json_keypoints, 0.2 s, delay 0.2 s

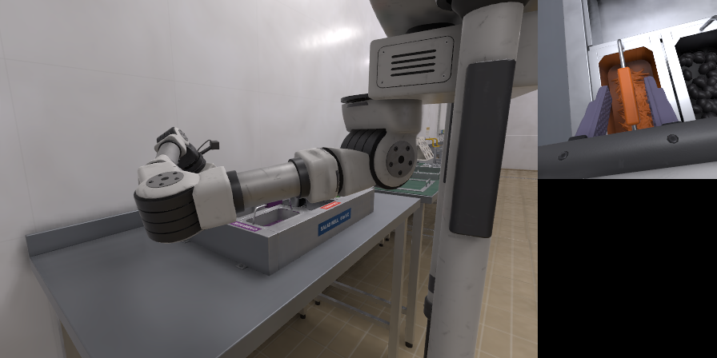R 720 -116 123, -13 -66 -74, -98 18 1, 40. Base. Camera 151 528 312, 51 -84 -17, -86 -52 -2
{"arm": {"points": [735.0, -36.2, 211.3, 749.2, -121.3, 122.7, 690.5, -110.5, 123.0]}, "base": [0.0, 0.0, 0.000]}

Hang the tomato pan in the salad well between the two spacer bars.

{"arm": {"points": [732.2, -40.5, 244.1, 746.3, -125.6, 155.5, 687.6, -114.7, 155.8]}}
